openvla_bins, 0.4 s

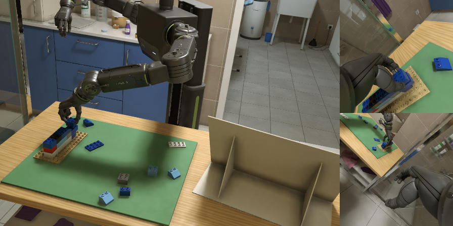R -485 -377 1616, -9 88 47, -12 46 -88, 53, tips 13 6 104, 20 72 106, 6 72 105, -8 34 55, -18 33 50. L -368 25 1285, -10 88 47, 95 22 -21, 26, tips 12 -17 104, 20 -56 105, 5 -56 106, -9 -35 47, -18 -35 43. Base. Camera 742, 9 -88 -47

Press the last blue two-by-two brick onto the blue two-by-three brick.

128 128 128 128 128 128 168 128 128 128 128 128 128 128 128 128 128 128 128 128 128 128 127 133 131 128 128 128 36 128 128 128 128 128 128 128 128 128 128 128 128 128 128 128 128 128 128
